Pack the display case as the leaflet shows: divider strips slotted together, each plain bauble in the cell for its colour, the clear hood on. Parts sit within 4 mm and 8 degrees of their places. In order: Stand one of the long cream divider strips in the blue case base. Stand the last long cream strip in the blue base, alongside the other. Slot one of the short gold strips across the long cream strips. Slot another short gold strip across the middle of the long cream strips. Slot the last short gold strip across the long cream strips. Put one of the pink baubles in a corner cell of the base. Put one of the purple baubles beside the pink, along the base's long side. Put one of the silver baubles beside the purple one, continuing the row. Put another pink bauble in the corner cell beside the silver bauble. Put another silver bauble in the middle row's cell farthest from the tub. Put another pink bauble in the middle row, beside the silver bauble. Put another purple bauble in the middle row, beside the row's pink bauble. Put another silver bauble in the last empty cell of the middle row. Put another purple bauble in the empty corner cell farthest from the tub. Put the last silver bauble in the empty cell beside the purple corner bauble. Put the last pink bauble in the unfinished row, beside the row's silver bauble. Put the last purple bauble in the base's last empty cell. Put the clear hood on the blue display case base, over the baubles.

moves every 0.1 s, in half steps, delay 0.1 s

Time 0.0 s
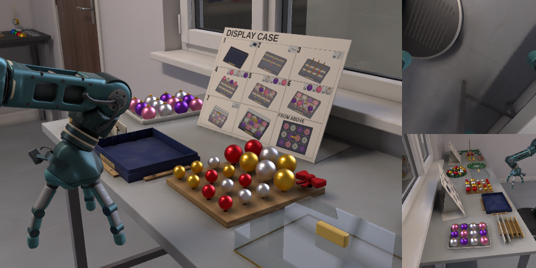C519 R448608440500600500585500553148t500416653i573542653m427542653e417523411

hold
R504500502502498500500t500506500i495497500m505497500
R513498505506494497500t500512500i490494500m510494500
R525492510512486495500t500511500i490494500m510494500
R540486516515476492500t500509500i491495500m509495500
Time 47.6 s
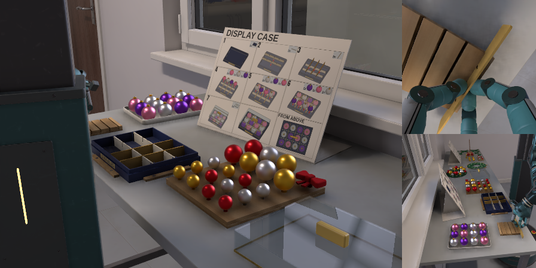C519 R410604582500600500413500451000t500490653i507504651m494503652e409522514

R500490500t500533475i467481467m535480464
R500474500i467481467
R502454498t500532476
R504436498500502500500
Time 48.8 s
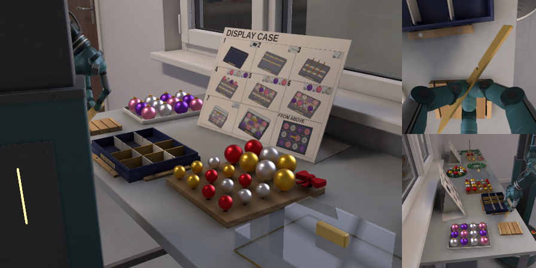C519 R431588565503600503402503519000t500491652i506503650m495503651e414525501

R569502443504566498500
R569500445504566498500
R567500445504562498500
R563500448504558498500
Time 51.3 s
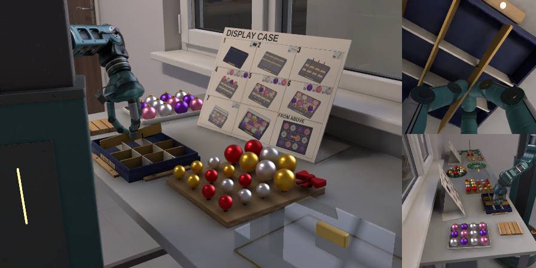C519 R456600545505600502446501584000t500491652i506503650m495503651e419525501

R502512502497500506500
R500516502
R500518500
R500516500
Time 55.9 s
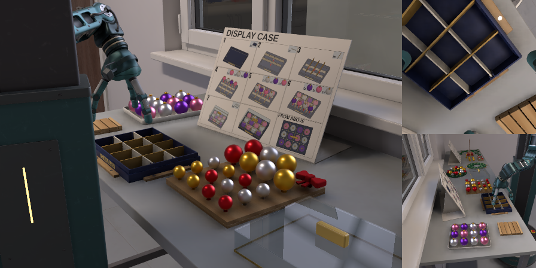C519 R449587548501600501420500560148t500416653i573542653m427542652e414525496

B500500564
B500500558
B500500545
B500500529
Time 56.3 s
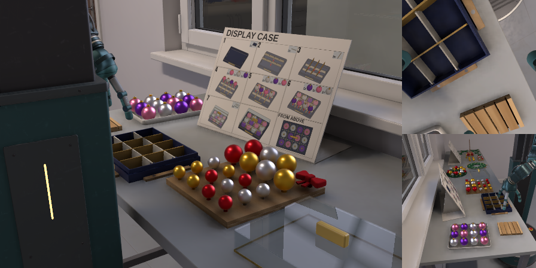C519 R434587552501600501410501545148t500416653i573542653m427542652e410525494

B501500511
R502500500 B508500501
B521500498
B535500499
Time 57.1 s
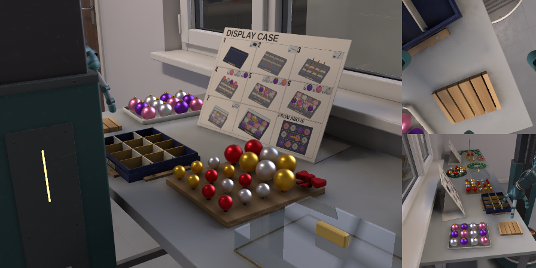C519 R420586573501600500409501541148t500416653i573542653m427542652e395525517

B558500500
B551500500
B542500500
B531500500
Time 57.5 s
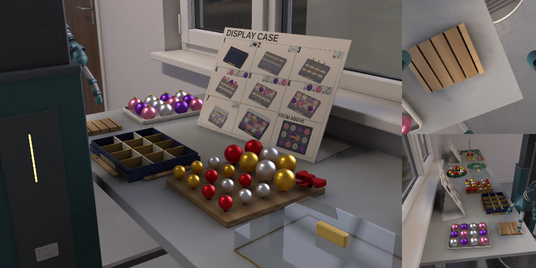C519 R407587594501600500409501541148t500416653i573542653m427542652e384525537

B517500500
B505500496
B499500486
B499500472
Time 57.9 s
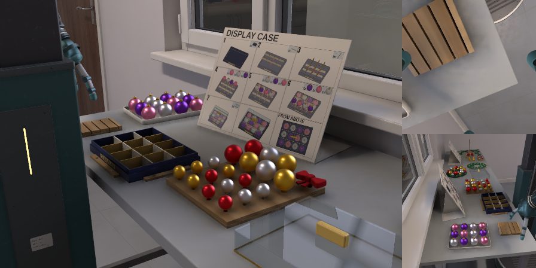C519 R404587599501600500409501542148t500416653i573542653m427542652e382525541

B500500457
R500502504 B500500444
B500500435
B500500430
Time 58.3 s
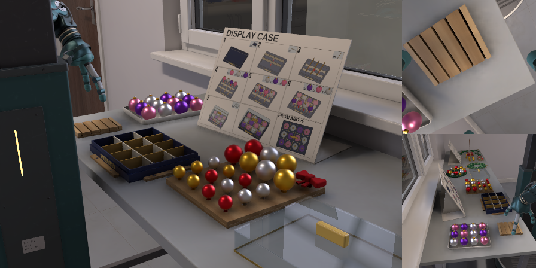C519 R416587596501600500416501554148t500416653i573542653m427542652e386525542

R502498498 B500500428
B500500429
R500498498500502500500 B500500434
B500500442
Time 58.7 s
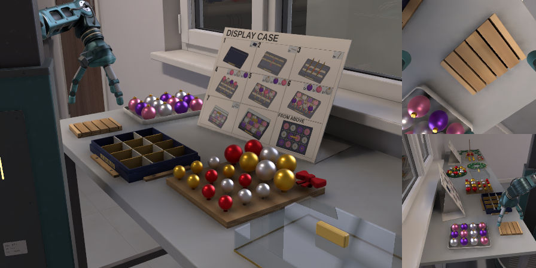C519 R433586588501600500430501571148t500416653i573542653m427542652e391525542

R498500502500500500500 B500500453
B500500466
R500500500 B500500481
hold
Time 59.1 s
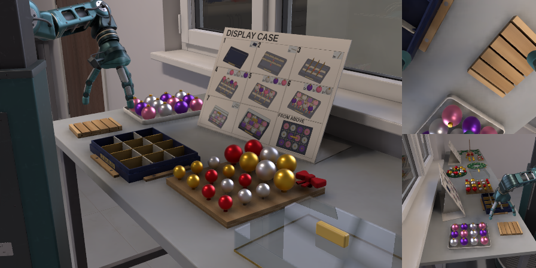C519 R442586583501600500440501580148t500416653i573542653m427542652e394525542

hold
R498500502
hold
hold
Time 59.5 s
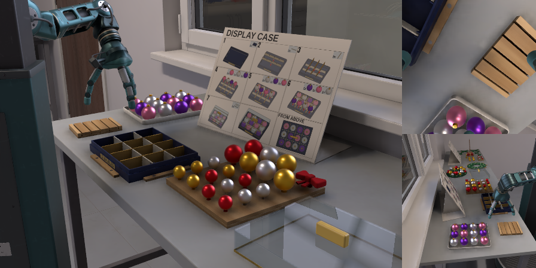C519 R442586583501600500440501580148t500416653i573542653m427542652e394525542

hold
R507490507500494500500t500502500i498499500m502499500
R516478519500486500500t500508500i493496500m507496500
R529462533500474500500t500512500i490494500m510494500
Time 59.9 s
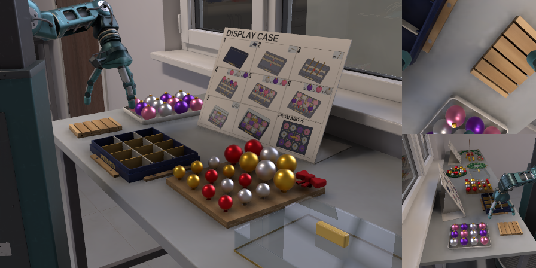C519 R443585584501600500438501578148t500417653i572541653m429541653e395525543

R541448544500464502500t500511500i490494500m510494500
R552432557500456502500t500508500i491495500m510494500
R557424565500450500500t500505500i491495500m510494500
R554430559500452500500t500504500i491495500m510494500
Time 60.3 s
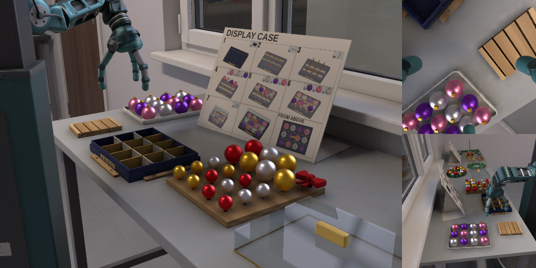C519 R452573595500600500418500557120t500431653i559534653m442534653e401523552

R545440550500460500500t500506500i491495500m510494500
R532456535500472500500t500507500i491495500m510494500
R518472522502482500500t500508500i490494500m510494500
R509488509t500508499i490494499m510494498
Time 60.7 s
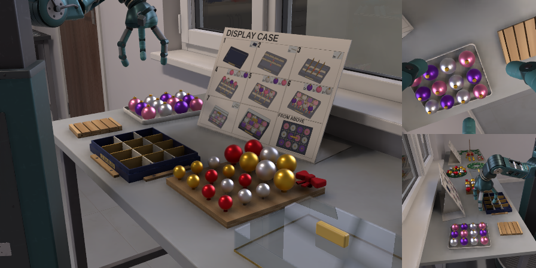C519 R461561604500600500406500533097t500438653i548528653m454527653e407521559

R502496504500498500500t500509499i490494497m510494493
R500500500t500509500i490494492m510494489
Rt500509500i490494487m511494486
Rt500511495i489494487m510494490
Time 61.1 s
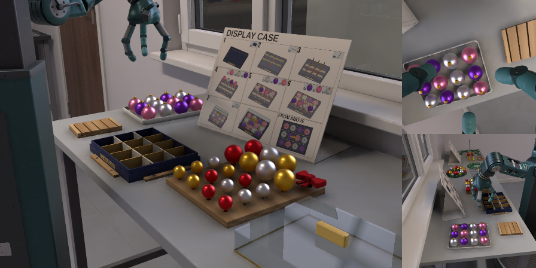C519 R461560605500600500405500531069t500449652i535520647m468519644e407521560

Rt500512491i490494492m510494495
Rt500511488i491495496m509495498
Rt500513489i492495499m510494500
Rt500510493i495497500m504497500
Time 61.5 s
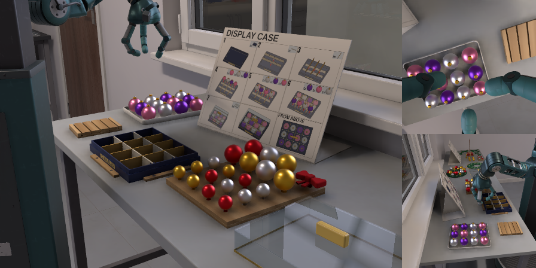C519 R461560605500600500405500531040t500464642i523513637m480512636e407521560

Rt500508497i496497500m504498500
Rt500505499i495497500
R500508500t500505500e498508498
R500522500t500505500e498522498
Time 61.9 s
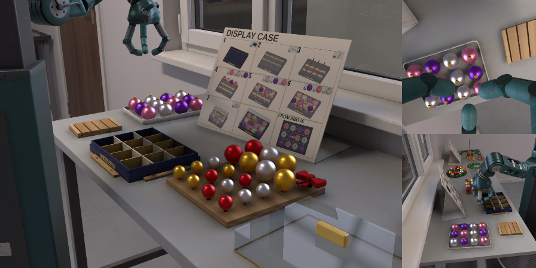C519 R461560605500600500405500531025t500475637i517510637m484509636e407521560

R500534500t500506500e498536498
R500546500t500505500e498542498
R500552500t500502498i497498498m503498498e498542496
R500548500t500504497i493496496m507496496e498542498
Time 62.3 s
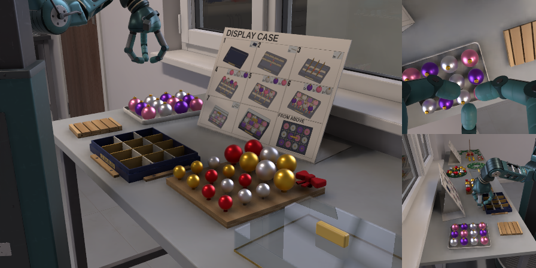C519 R461569605500600500405500531019t500481637i515509637m485509636e407529559

R500540500t500501500i501500500m500500501e500542500
R500540500m498501502e500542500
R500540500m496502502e500542500
R500540500e500542500
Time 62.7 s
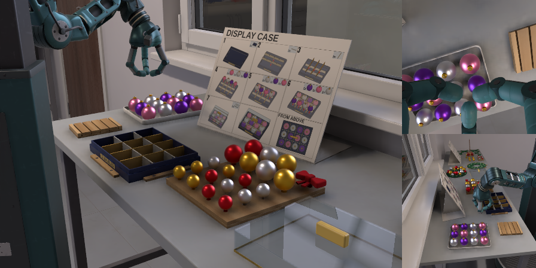C519 R461579605500600500405500531016t500483636i514508636m486508636e407539559

R500540500e500542500
R500540500e500542500
R498538500e500542500
R498528500e500540502
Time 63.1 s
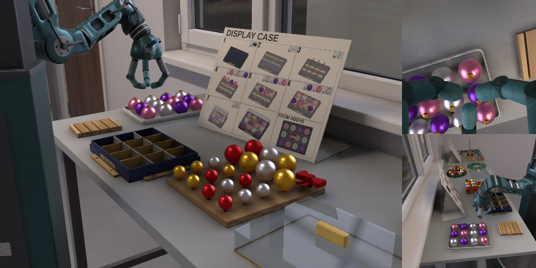C519 R461587605500600500405500531018t500483636i515509636m485509636e407548559

R500514500e500524502
hold
hold
R500500500
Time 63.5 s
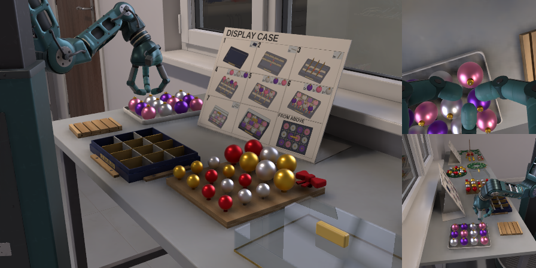C519 R461590605500600500405500531018t500483636i515509636m485509636e407551560

hold
R500502500
R498510502
R498520502
R496532504
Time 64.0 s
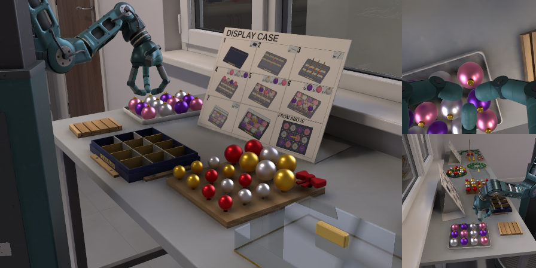C519 R461591605500600500405500531018t500483636i515509636m485509636e407551559

R494542505
R496538504502500498500
R498528502
R500514500
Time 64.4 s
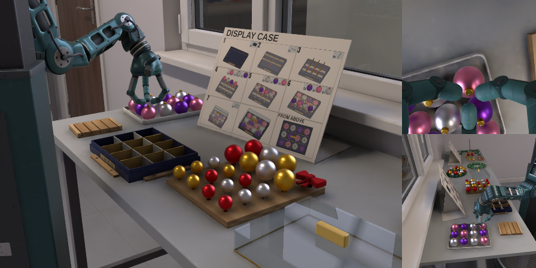C519 R460599606500600500405500531018t500483636i515509636m485509636e406551558

hold
hold
Rt500502500i499499500m501499500
Rt500505500i496498500m504498500
Rt500505500
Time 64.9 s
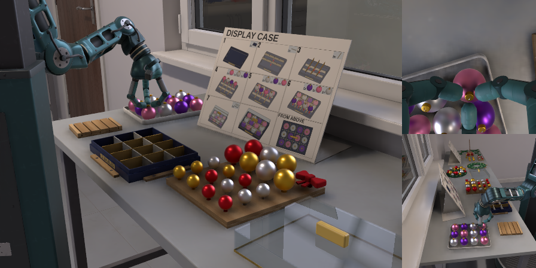C519 R461600606500600500405500531015t500485636i514508636m486508636e406551558

Rt500505500i496498500m504498500
Rt500504500i496498500m504498500
Rt500504500i496498500m504498500
Rt500500499i499500500m501500500
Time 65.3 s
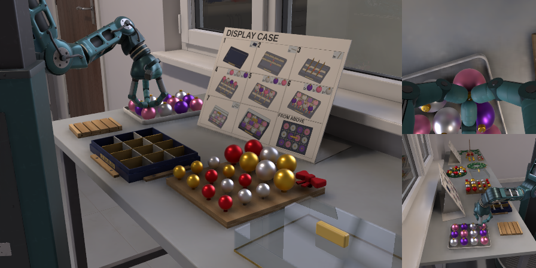C519 R461600606501600500405500531006t500490637i510506637m490506637e406551558

Rt500501498i497498497m503498497
Rt500502497i496498496m504497496
R500490500
R500472500
R502450498t500503498i495497496m505497496
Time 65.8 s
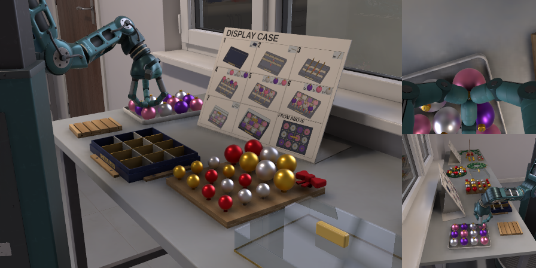C519 R460599606500600500405500531005t500489636i510506636m490506636e406551558

R503434492t500504498
R511442467498502500500i494496496m506496496
R520460438498506500500i494496495m506496495
R527480411500508502500
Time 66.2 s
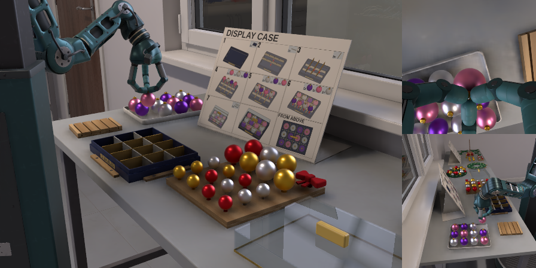C519 R462586601501600500405501532005t500490636i510506636m490506636e407551557

R532492394500510502500
R535498386498510500500
R535500386498510498500
R535500386498510498500
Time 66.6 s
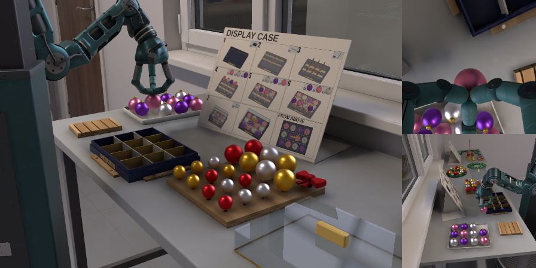C519 R470585578500600500408500539005t500490636i510506636m490506636e406554547

R535500386498510500500
R537500388498510500500
R535500388498510498500
R535500386498510498500
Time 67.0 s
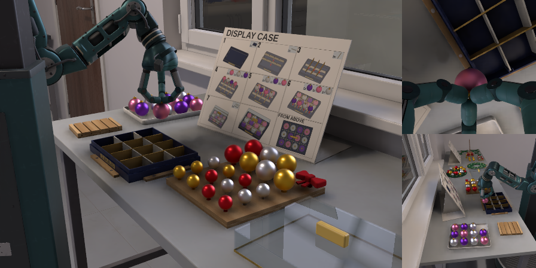C519 R478585554500600500411500546005t500490636i509505635m490506636e406554541

R535500388498510500500
R534500394498510500500
R531504406498508498500
R523522427500506498500
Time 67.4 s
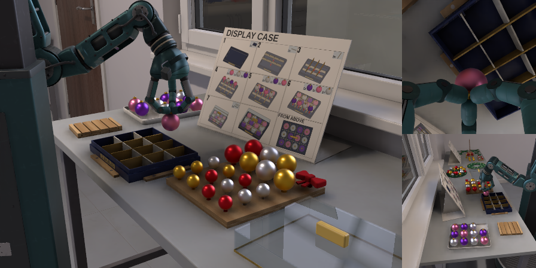C519 R485585530500600499415500553005t500490636i509505635m490506636e411553536

R515542452500504498500
R508548477
R501542494
R500524500t500504497i495496497m506496495
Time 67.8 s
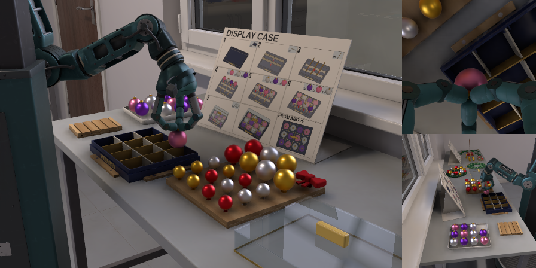C519 R489593521500600500416500554005t500490636i510506635m490506636e410553535

R500508500
hold
hold
R500512504498502496500
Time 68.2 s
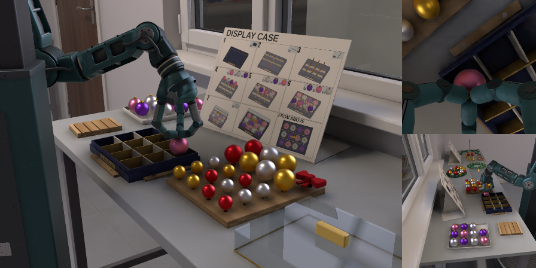C519 R489595521500600499416501554005t500490636i510506636m490506636e410553535

R501524506497502492500
R498526504499500494500
R498520502500500496500
hold
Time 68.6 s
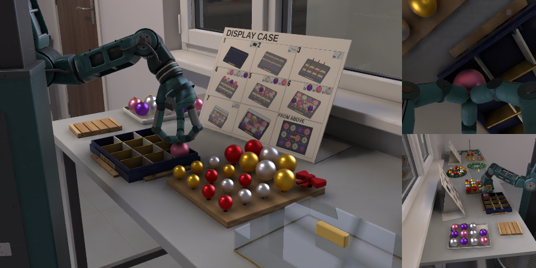C519 R489600522504600498417504555005t500490636i510506636m490506636e407554535

R498506502
hold
hold
R500504500502498500500t500503498i496497497m504497497
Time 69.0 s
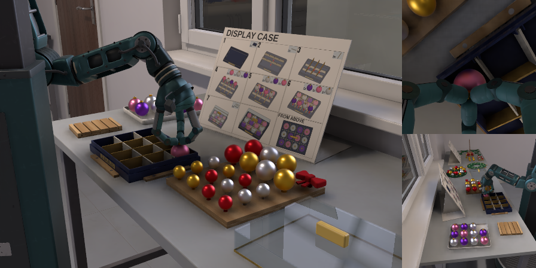C519 R489600522505600498417505555005t500490636i510506636m490506636e406554535

R500502500t500501499i498499499m502499499
Rt500499500i501500500m499500500
Rt500498500i501501500m499501500
Rt500497500i502501500m498501500
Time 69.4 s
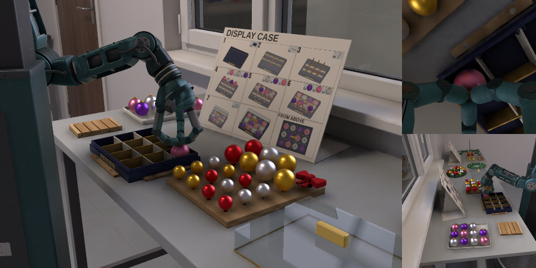C519 R489600522505600499416505554006t500489636i510506636m490506636e406554535

Rt500497500i503502500m497502500
Rt500496500i504502500m496502500
Rt500496500
R500496500m498501501
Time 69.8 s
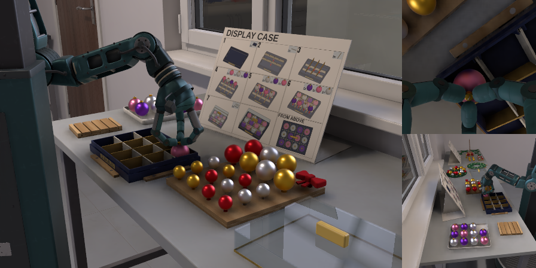C519 R489600522505600499416505554014t500485636i513508636m487508636e406554535

R500482500
R500466504
R500462520
R498468544500500502500t500500501
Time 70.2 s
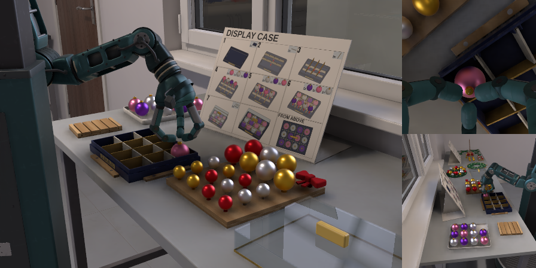C519 R489595523506600499416505554017t500483636i514508636m486508636e407554536

R498482577
R498496605500500502500
R498500621500500502500
R498500625
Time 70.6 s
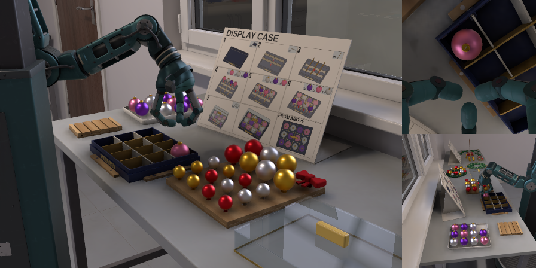C519 R488592541504600498416505554017t500483637i514508636m486508636e409554540

R498500625502500502500
R498500625502500504500
R496500625
R496500627
